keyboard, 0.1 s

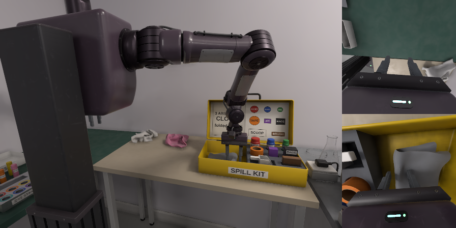R 274 407 794, 0 100 0, -94 0 34, 44. L -464 267 1053, 0 100 0, 36 0 93, 50. Base. Camera 450, -1 22 98, 100 5 0

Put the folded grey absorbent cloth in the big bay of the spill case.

R> d2 r3 s1
